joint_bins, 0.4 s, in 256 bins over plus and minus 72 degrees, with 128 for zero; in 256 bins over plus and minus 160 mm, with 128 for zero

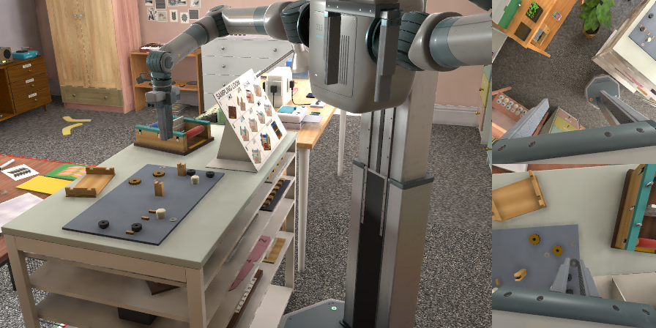R joints 69 83 -88 113 -100 74 89, 445 -516 134, 0 0 -100, -84 -54 0, 21. L joints 123 76 -85 123 -61 115 -125, 384 419 495, 0 0 -100, 0 -100 0, 128. Torso joints 855. Base. Camera 923 1087 698, -41 -83 -38, -89 45 -2

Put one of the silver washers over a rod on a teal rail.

125 141 130 115 136 123 100 0 128 128 128 128 128 128 128 255 128 128 128 128
